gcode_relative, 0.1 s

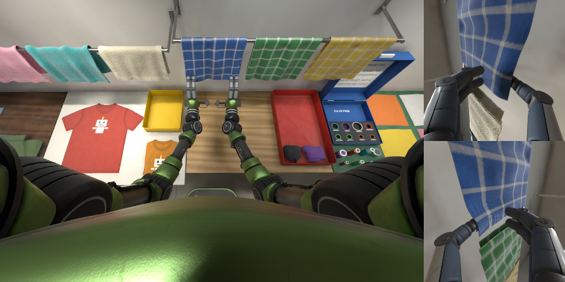R 645 -99 392, 71 -1 71, -71 1 71, 37, tips 0 -28 145, 12 26 146, -12 27 146. L 649 94 388, 70 0 71, 71 -1 -70, 36, tips 0 27 146, 12 -26 147, -12 -26 147. Base. Head 0 69. Camera 90 0 1015, 36 0 -93, 0 -100 0

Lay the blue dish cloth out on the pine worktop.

T1 G91 G1 X0.0 Y0.0 Z0.0 A0.0 B0.0 C0.0 S37.3
